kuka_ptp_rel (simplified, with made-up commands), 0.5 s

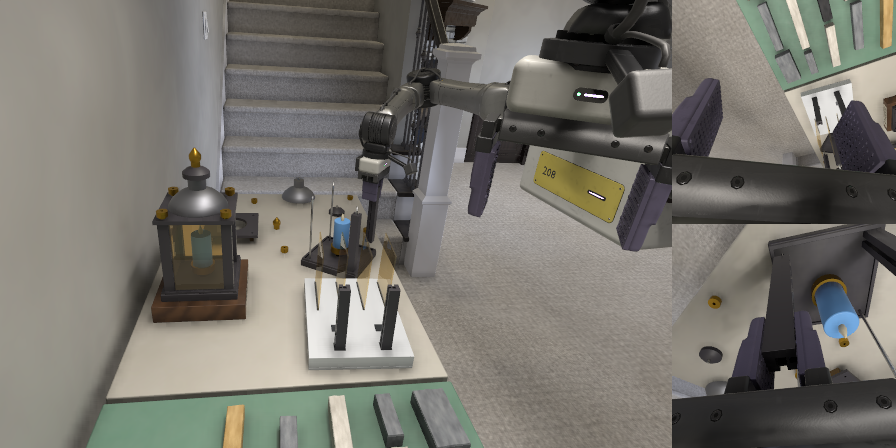R joints 87 82 -102 132 80 -80 -88, 347 -369 188, 0 0 -100, 65 76 0, 20. L joints 121 59 -97 93 107 -108 86, 498 383 483, 0 0 -100, 77 -64 0, 94. Torso joints 397. Base. Camera 741 629 603, -26 -86 -43, -96 26 7

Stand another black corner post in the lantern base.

R: PTP_REL {A1 -3.49, A2 -1.18, A3 -1.95, A4 -1.53, A5 -3.91, A6 3.82, A7 0.61}
R: GRIP(10.5)
L: PTP_REL {A1 -0.05, A2 0.04, A3 -0.02, A4 0.07, A5 -0.03, A6 0.06, A7 0.01}
